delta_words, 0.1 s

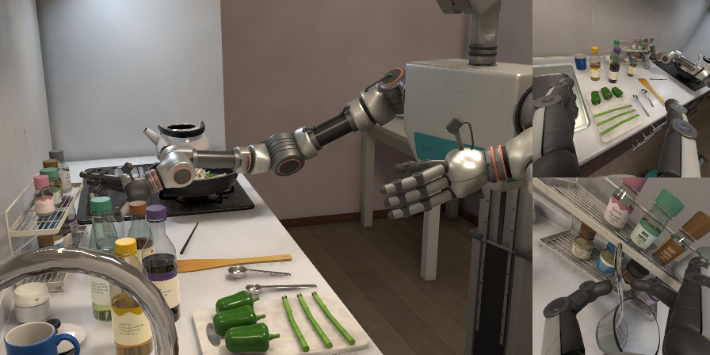R -446 489 1491, -90 33 -29, -43 -55 71, 23, tips 0 -21 128, 23 96 135, 0 20 131, -23 102 130. L 224 302 1022, -90 29 32, 30 -11 95, 126, tips 0 76 145, 23 -74 147, 0 -74 147, -23 -74 147. Base. Camera 621, 0 27 96, 100 2 0

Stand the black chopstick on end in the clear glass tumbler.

R right 19 up 7 away 7 tipaway 1 open 1t500500500i500505496m500500500r500500500 L right 0 B500500500
